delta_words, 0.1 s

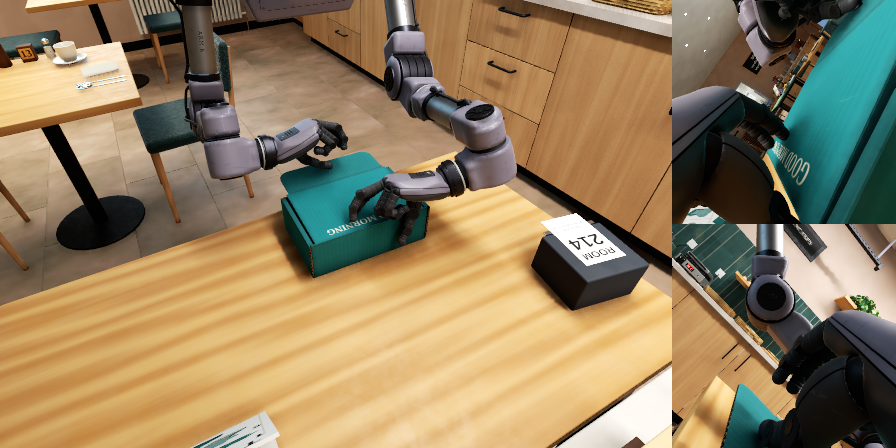R -24 446 736, 70 67 23, 55 -72 42, 33, tips 15 23 125, 23 71 125, 5 71 125, -11 40 66, -27 38 59. L 58 493 559, -51 80 -32, 86 49 -14, 88, tips 15 5 124, 25 -96 126, 5 -99 126, -11 -40 66, -27 -38 59. Base. Camera 567, -3 66 75, 100 4 0

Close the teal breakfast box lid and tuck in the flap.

R left 2 down 26 away 3 tipnear 1 cw 2 tipright 1 open 1t500499500i501500500m500500500r500500499l500500500 L left 2 down 3 away 7 tipright 1 close 4t500500500i499509501m500500500r500500500l500500499 B500500500
